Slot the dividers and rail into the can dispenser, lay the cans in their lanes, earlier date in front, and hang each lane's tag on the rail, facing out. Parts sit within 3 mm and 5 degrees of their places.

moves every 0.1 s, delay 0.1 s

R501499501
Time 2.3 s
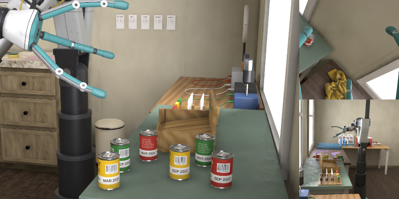C513 R483519449596525508513482403175t500404700i583548700m417548700e379547515

B497503500
B491512500
B482523500
B473534500
B467542501
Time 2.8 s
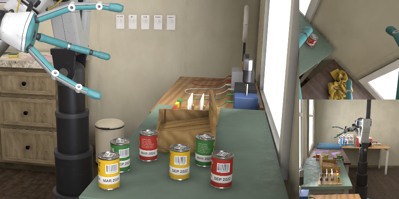C513 R479520454596525509513483402175t500404700i583548700m417548700e376547520

B463546501
B462547500
B464544500
B469538500
B475529500
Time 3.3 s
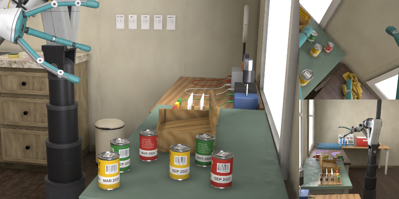C513 R464518485596525508513481403175t500404700i583548700m417548700e361547548

B482520500
B492509500
hold
hold
hold
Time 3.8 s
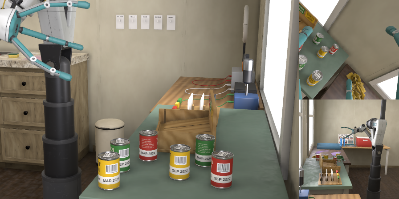C513 R459519491596525508513482403175t500404700i583548700m417548700e355547557

hold
hold
hold
hold
hold
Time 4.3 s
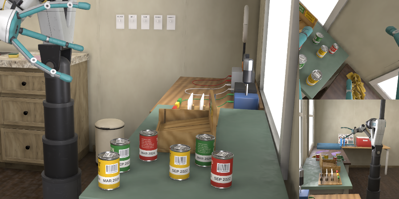C513 R459519491596525508513482403175t500404700i583548700m417548700e355547557

hold
hold
R509504508504498499500t500504500i496498500m504498500
R518510516508496498500t500510500i492495500m509495500
R529517526513493497500t500512500i490494500m510494500
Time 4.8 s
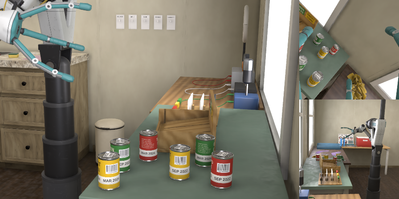C513 R460520493596525510514484402174t500406700i581547700m419547700e355547558

R537521533516491496500t500511500i490495500m509494500
R543522539518489496500t500511500i490495500m509495500
R545521543518487497500t500511500i491495500m510495500
R546519545517486498500t500511500i491494500m510495500
R545517547516486498500t500511500i491494500m510494500
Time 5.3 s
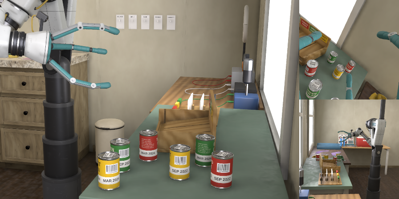C513 R477528510594515530529508405136t500426700i564538700m436537700e361552560

R544515548515486499500t500511500i490494500m509494500
R544513549514485499500t500511500i490495500m510494500
R543511550512484499500t500511500i490495500m510494500
R542509551510484500500t500511500i490494500m510494500
R541508552509483501500t500511500i490494500m510494500
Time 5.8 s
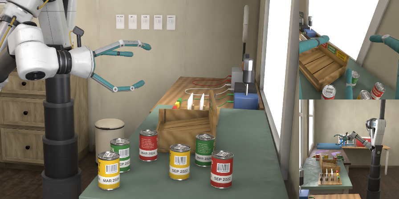C513 R496534532585504553550527418100t500444700i549529700m451528700e371557558

R540505554508483501500t500512500i490494500m510494500
R538505555506483501500t500512500i490494500m510494500
R537504556505483501500t500512500i490494500m511494500e537506489
R535502557503482502500t500512500i489494500m511494500e540505489
R534501558502482502500t500513500i489494500m511494500
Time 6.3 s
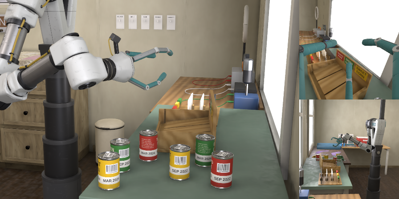C513 R512536558568498573569536437063t500463700i533519700m467519700e385559553

R532500559501482502500t500513500i489494500m511494500
R530501560500482503500t500506500i490494500m510494500
R528500561498482503500t500505500i495497500m505497500
R526500562496482503500t500503499i498499499m502499499
R524500563494482502500t500508498i494496498m507496498e551496496
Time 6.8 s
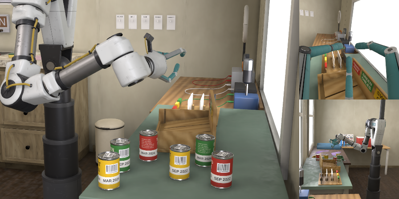C513 R524537585545499590583539459032t500478700i519511700m481511700e404560549

R523501564492482503500t500501500i498499500m501499500e554495499
R521502565490482503500
R520503565488482503500i502501501
R518504565487483502500m499501500
R517505564485484501500
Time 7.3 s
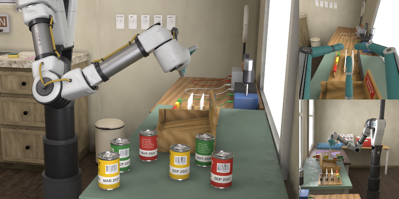C513 R532540614517513598590539479028t500480700i517510699m483510700e428558549

R515507562483485501500
R513509559481486501500e555482517
R512511556480487500500
R512512553479489500500
R512514548478490499500
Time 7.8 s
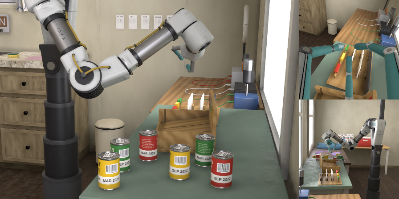C513 R537546640495539592593535490028t500480700i518510700m483510699e453551556

R512515544478492498500
R512515540478493497500
R512515538477494497500
R513516534477496496500
R514517531477497495500
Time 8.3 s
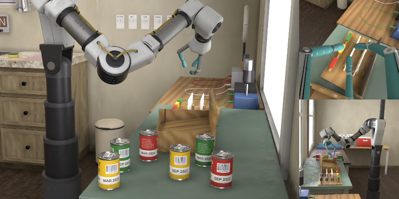C513 R542555657486567573595529491028t500480700i518510700m482510699e472541567

R515517527477498494500
R515515525477498494500
R517515522477499493500
R518514519477500493500
R519513516478502492500
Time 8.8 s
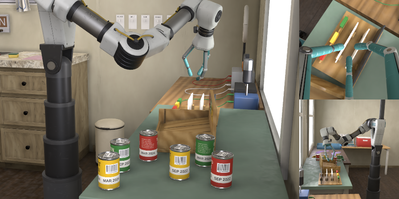C513 R549564666491589545598517486028t500480700i518510700m482510699e485530580

R519511513479502492500
R516509510482502492500
R513506507486501493500
R507504504491501496500
R503501502496501498500
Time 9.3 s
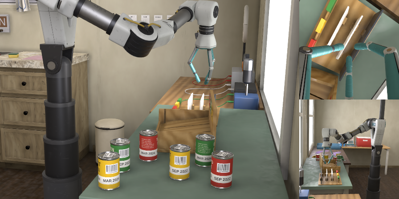C513 R558570669502598519598502481028t500480700i518510700m483510699e492522593

hold
hold
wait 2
R499499502
R498498503
R498498504
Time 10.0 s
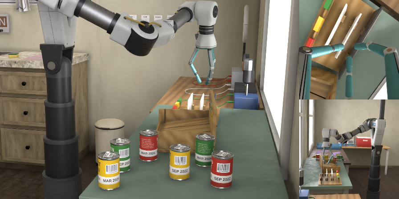C513 R558570669503598517598500481028t500480700i518510700m483510699e492521594

hold
hold
hold
R498509505
R498519509
R497532513
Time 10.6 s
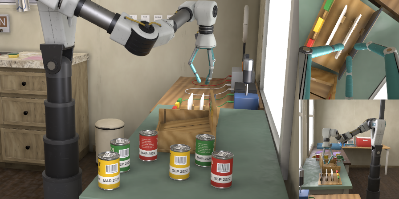C513 R558570670503598517598500481028t500480700i518510700m483510699e492521595

R497537515501500500500
R497538512
R498533508
R499527504
R499522502
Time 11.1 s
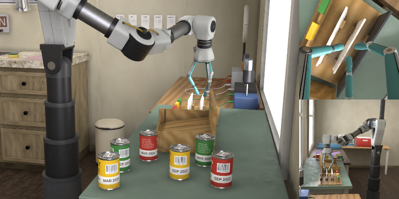C513 R557585675503598518598501481028t500480700i518510700m483510699e489526599

R499513501
R499506501
hold
Rt500503500i498499500m502499500
Rt500505500i496497500m504498500
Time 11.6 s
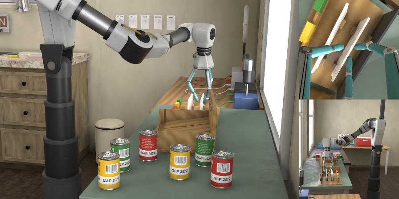C513 R557592675503598518598501481028t500480700i518510700m483510699e488528600

Rt500505500
Rt500505500i496498500m504498500
Rt500505500i495498500m504498500
Rt500505500m504498500
Rt500505500i496497500m504497500
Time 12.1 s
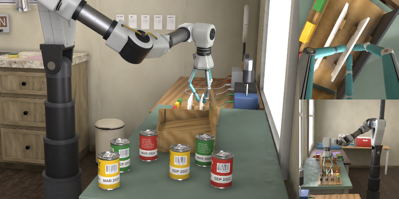C513 R557592675503598518598501481015t500487700i512507700m488507699e487528600

Rt500505500i496497500m504497500
Rt500501500i500499500m504497500
Rm505497500
Rt500500499m505496499
Rm505496499
Rt500509497i491495496m509494496
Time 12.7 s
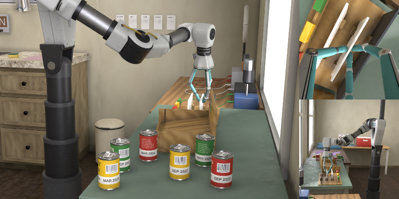C513 R557592675503598518598501481008t500489700i510506700m493505700e488528600

Rt500521491i475486488m523485487
Rt500533485i463479479m536478477
Rt500534483i464477478m538475474
Rt500533484i463477477m537475475
Ri464477477m537476475
